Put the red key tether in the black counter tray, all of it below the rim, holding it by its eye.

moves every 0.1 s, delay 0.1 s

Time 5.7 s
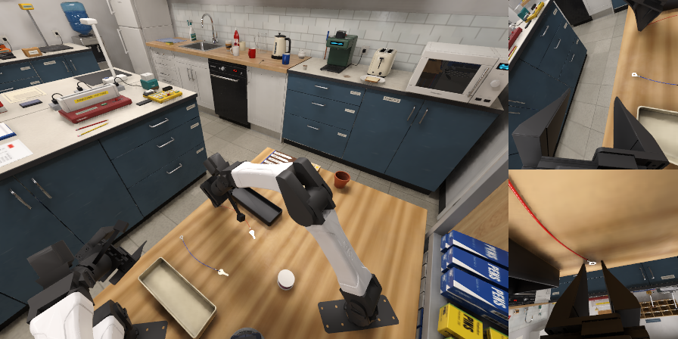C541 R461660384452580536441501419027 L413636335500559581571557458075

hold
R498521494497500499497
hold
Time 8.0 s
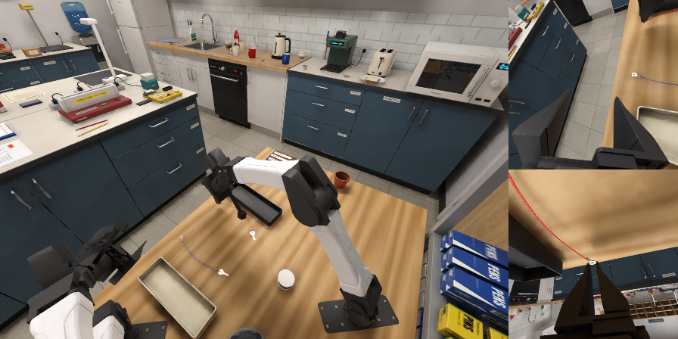C541 R464648383452579539438501421011 L413636335500559581571557458075

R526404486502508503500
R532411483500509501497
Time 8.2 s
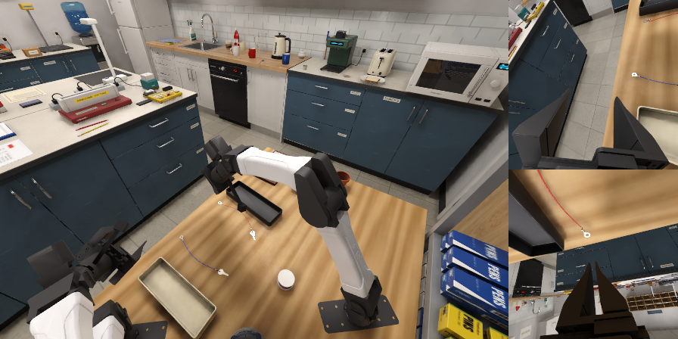C541 R466631383450575543436501423009 L413636335500559581571557458075

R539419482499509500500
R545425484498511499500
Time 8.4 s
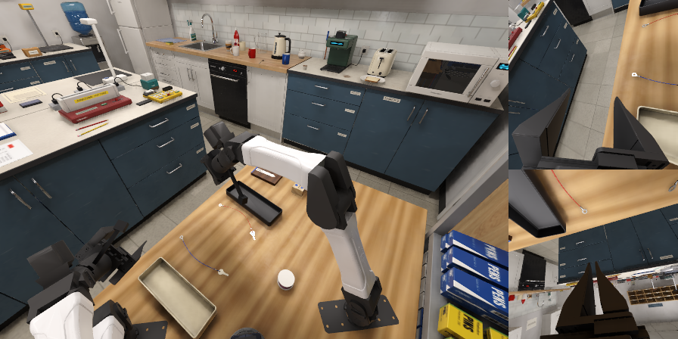C541 R469620381450574545434501425001 L413636335500559581571557458075

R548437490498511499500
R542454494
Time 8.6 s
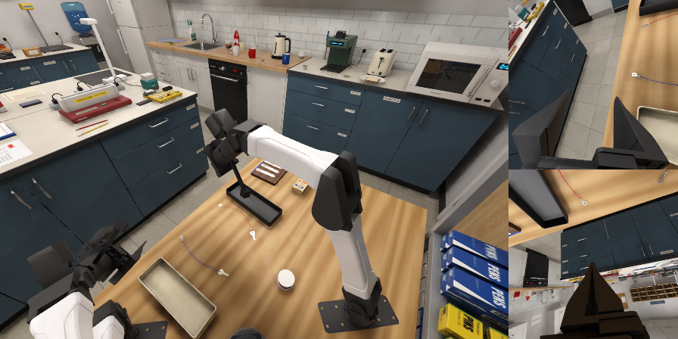C541 R473611380451574546431500427001 L413636335500559581571557458075

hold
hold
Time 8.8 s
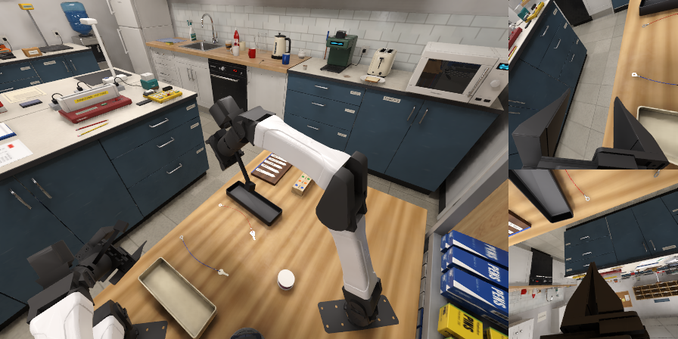C541 R477606380452574548429500429001 L413636335500559581571557458075

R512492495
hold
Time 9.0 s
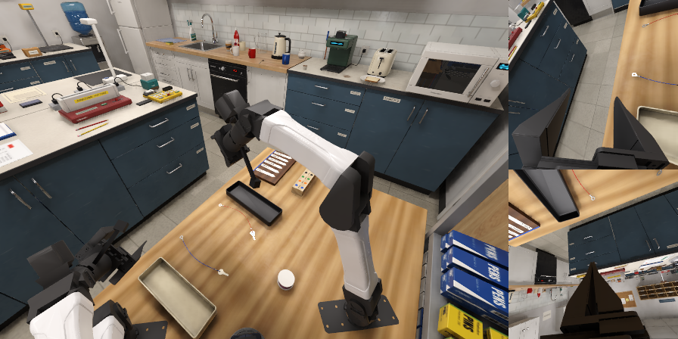C541 R480606380454575548428500430001 L413636335500559581571557458075

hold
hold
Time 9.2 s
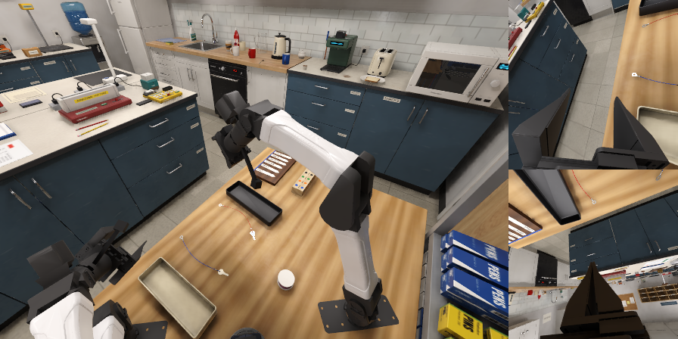C541 R480607379455576547428500431001 L413636335500559581571557458075

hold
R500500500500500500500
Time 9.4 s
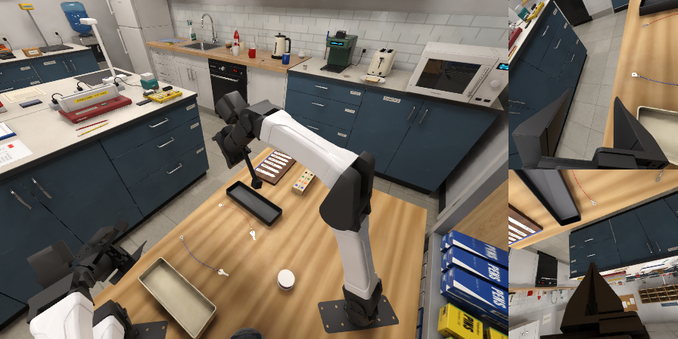C541 R480607379455576546428500430001 L413636335500559581571557458075

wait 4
R495509500500496501512
R490523500500493500526
R482552502499488499500
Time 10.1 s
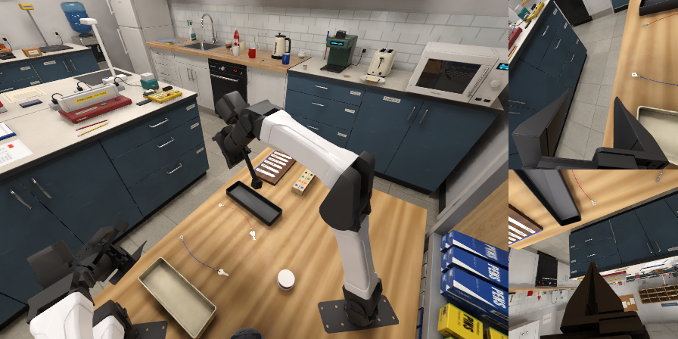C541 R480608379455576546429500430023 L413636335500559581571557458075

R475578503497484497500
R470588506497482497500
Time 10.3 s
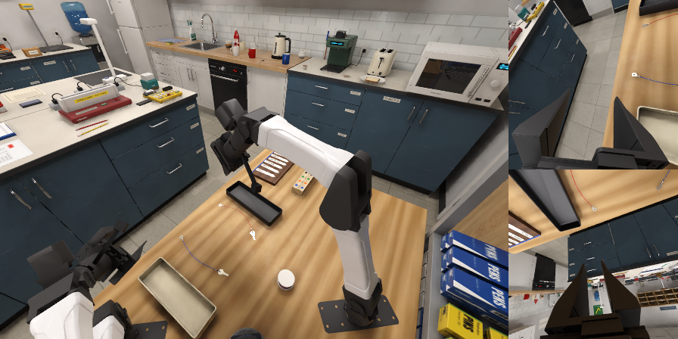C541 R479618378455579541432500427027 L413636335500559581571557458075

R466590510498482498500
R466584511499484499500
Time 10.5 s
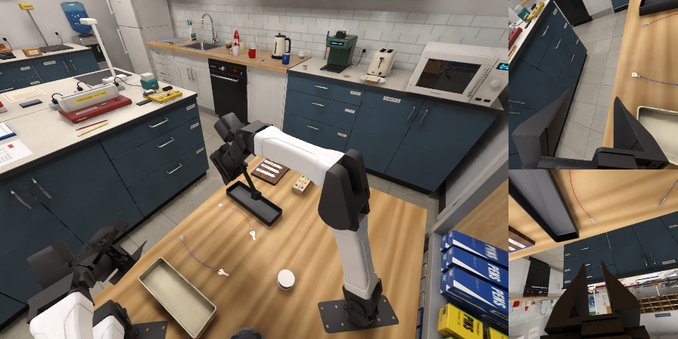C541 R474632379454581536439500421027 L413636335500559581571557458075

R470574508499487500500
R474560505500492501500
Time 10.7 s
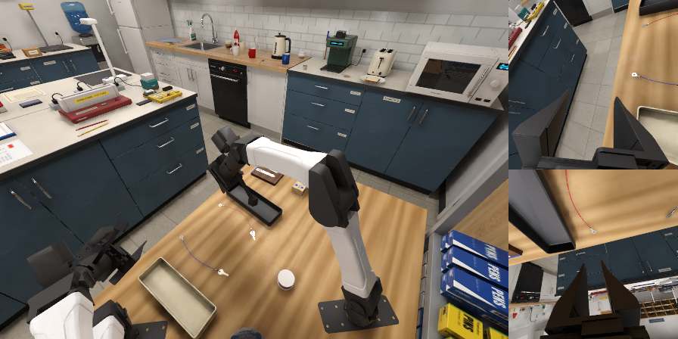C541 R472643380454583532442499418027 L413636335500559581571557458075

R476547505502497502500
R477540504
